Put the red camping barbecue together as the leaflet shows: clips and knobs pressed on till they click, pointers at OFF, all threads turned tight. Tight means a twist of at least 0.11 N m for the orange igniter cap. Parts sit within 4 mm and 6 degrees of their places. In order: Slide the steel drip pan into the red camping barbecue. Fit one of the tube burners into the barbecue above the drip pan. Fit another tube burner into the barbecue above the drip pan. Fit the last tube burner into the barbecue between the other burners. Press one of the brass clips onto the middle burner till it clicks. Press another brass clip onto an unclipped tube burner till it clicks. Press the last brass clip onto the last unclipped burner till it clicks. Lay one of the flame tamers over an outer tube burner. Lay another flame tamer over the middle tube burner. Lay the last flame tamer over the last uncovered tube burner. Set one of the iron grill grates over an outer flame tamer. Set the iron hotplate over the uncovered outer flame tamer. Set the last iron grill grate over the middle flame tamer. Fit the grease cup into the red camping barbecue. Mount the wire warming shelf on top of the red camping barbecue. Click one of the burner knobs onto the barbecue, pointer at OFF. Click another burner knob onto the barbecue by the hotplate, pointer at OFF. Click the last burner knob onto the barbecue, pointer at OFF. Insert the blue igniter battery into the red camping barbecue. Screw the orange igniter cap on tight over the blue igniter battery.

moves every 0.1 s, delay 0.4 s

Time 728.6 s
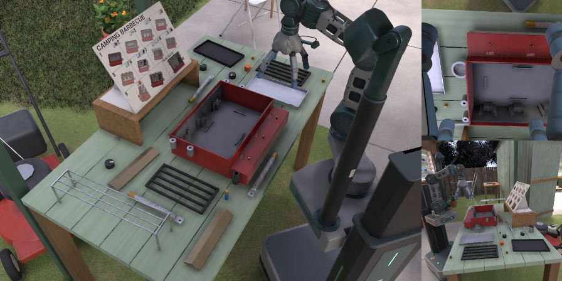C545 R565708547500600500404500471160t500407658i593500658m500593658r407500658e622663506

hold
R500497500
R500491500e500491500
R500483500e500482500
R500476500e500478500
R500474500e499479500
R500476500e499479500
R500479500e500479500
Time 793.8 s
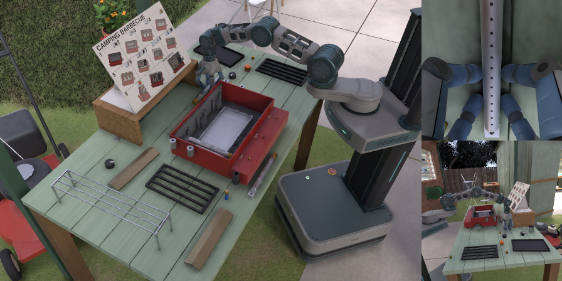C545 R496788627500600500478500598035t500473658i528500658m500528658r473500658e552695592

Rt500523488i465500479m500465479r534500479
hold
Ri467500480
hold
hold
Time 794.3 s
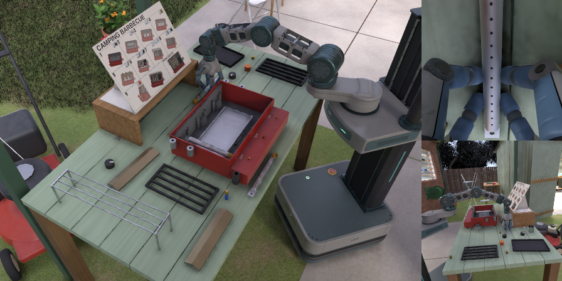C545 R496788627500600500478500598030t500476656i524500656m500525656r476500656e552695592

R500487500
R501472499500499500500
R504459496500494500500
R509452492500489500500
R514449488500485500500
R518449484500483500500
R520450482500481499500
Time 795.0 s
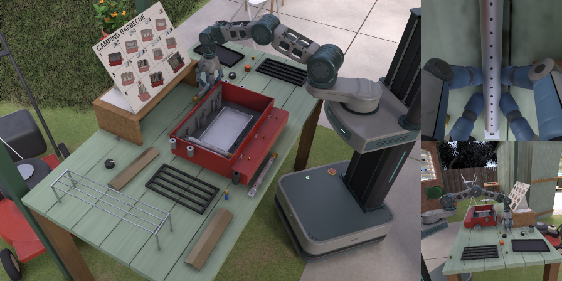C545 R496779626500600500475500597030t500476656i524500656m500525656r476500656e553688590

R521451481500479499500
R521452479499478499500e522468477
R521452477499477499500
R521453475500476499500
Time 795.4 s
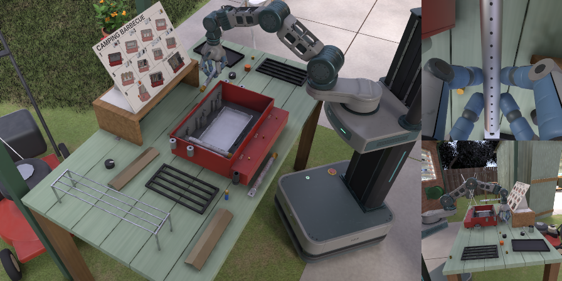C545 R502760621499600501456499590030t500476656i524500656m500525656r476500656e561669583

R522455474500475499500
R521459470500474499500
R520464466500473499500
R516477463499475499500
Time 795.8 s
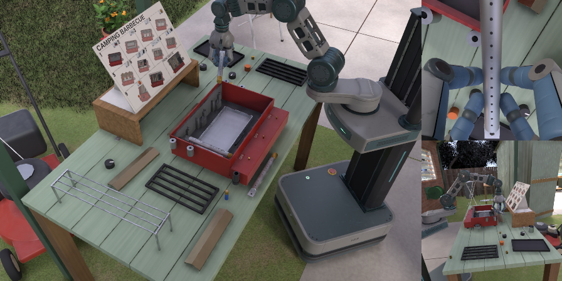C545 R511740613499600501429499571030t500476656i524500656m500524656r476500656e572656573

R512492462499476499500
R506512462500476499500
R502527461500475499500
R499538464500476499500
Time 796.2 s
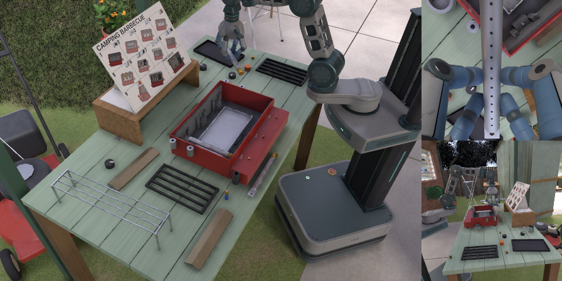C545 R520723600499600501408499539030t500476656i524500656m500524656r476500656e584647562

R498543469500477499500
R499546475500480499500
R499545480500483500500
R500536489499490500500
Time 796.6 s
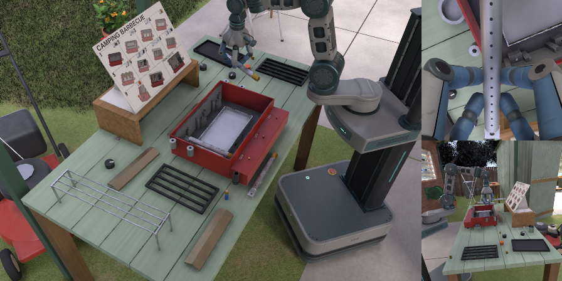C545 R523730584500600501400500504030t500476656i524500656m500524656r476500656e586646554

R501524496499496500500
R500512500500499500500
R500504500
hold
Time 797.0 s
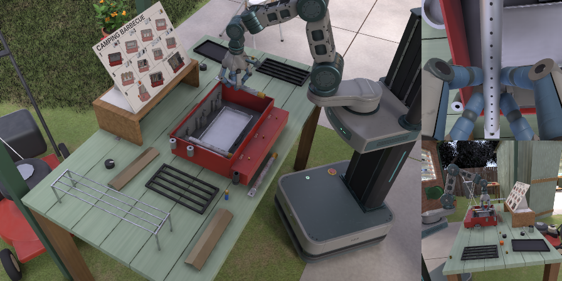C545 R523750574500600501403501477030t500476656i524500656m500524656r476500656e580648553

hold
hold
hold
R500509500
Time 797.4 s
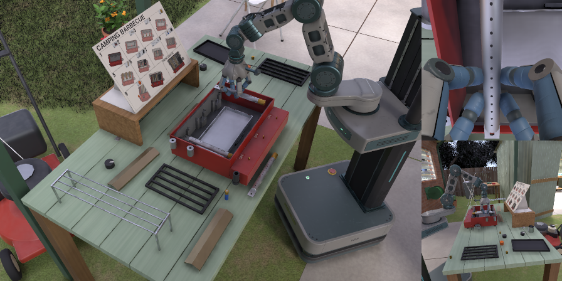C545 R523755573500600501403501475030t500476656i524500656m500524656r476500656e579649554

R500520500499500500500
R499528500
R500529500
R501524500
R500518500
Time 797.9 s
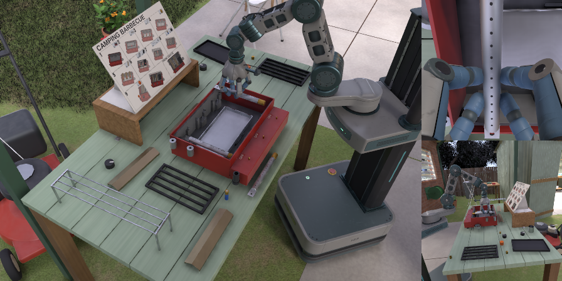C545 R523757573500600501403501475030t500476656i524500656m500524656r476500656e577650555

R500515500
R500514500
R500512500500500499500
R500511500t500520490r533500479
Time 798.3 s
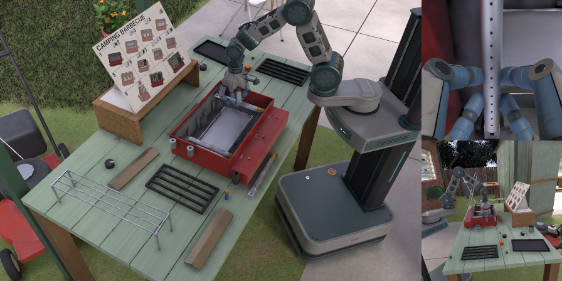C545 R523769573501600500403501475030t500476656i524500656m500524656r476500656e571653557

hold
R500502500
hold
hold
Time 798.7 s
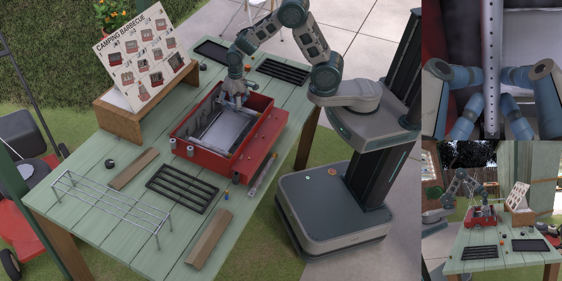C545 R523774573501600500403501475030t500476656i524500656m500524656r476500656e567656558

Rt500516493i474500486m500474486r526500486
Rt500505498i491500496m500491496r509500496
Rt500499500i501500500m500501500r499500500
Rt500497500i503500500m500503500r497500500
Rt500495500i505500500m500505500r495500500
Rt500492500i508500500m500507500r492500500
Rt500491501i508500500m500508500r491500500
Rt500495501i505500501m500505501r495500501
R500498500t500499501
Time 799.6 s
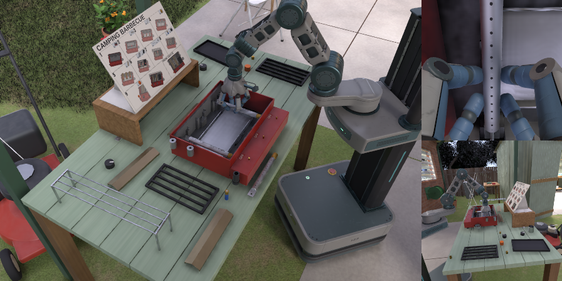C545 R523775573501600501403501475035t500473656i527500657m500527657r473500657e567656558

R500487500
R500474500
R501460500
R503452499500499500500t500494500i506500500m500506500r494500500
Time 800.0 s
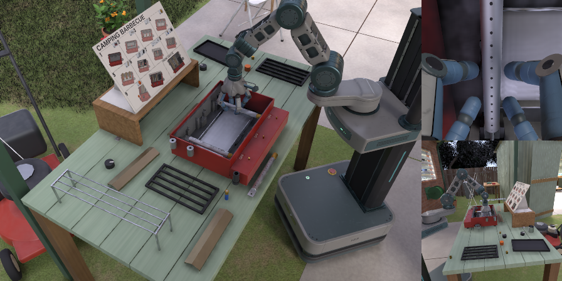C545 R522776573501600500403501475051t500465657i535500657m500535657r465500657e567656558

R513458495500495500500t500482500i517500500m500517500r482500500
R526468489499490500500t500471500i529500500m500529500r471500500
R537475481499486499500t500464500i536500500m500536500r464500500
R542477476500483499500t500470499i532500499m500532499r468500499
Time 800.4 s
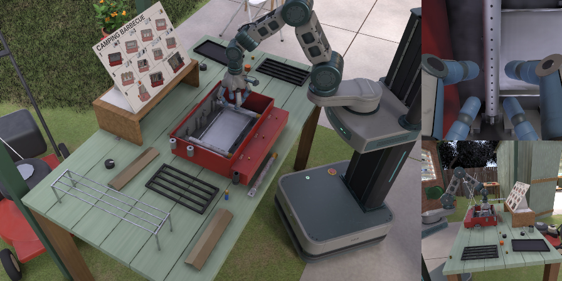C545 R523760573501600501403501474052t500465657i536500658m500536658r465500658e576650555

R542479470500480499500i521500499m500521499r479500499
R539481466500479499500
R534484464499480499500
R529486462499480499500
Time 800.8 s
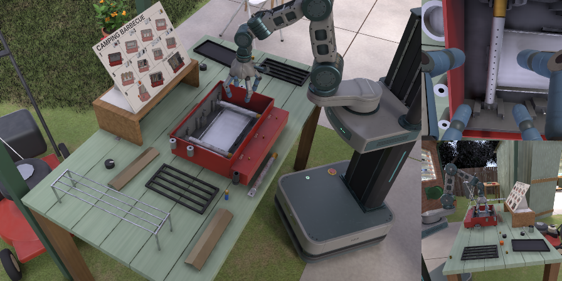C545 R535749568500600500408501460114t500432658i565500659m500565658r435500658e594643548

R525488460500479499500t500500501e536506483
R521491458500479499500
R516494456499480499500
R512496456499480499500
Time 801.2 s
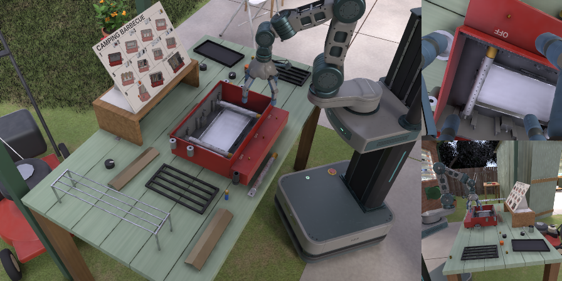C545 R550741554500600500424500435141t500420657i580500658m500580657r420500657e615643540

R508498455500479499500
R506501453500479500500
R503504453499480500500
R500507453499480500500
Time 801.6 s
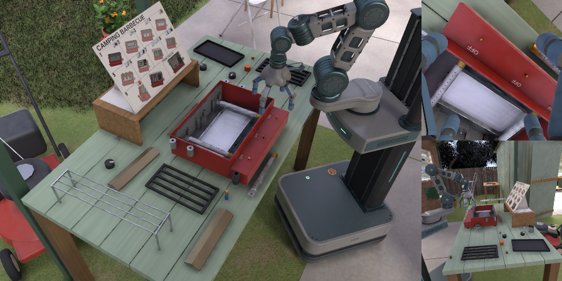C545 R559738536500600500447500415141t500420658i580500658m500580657r420500657e626645536

R497510453499480500500
R495514452499480500500
R493518451499480500500
R492522452499480500500
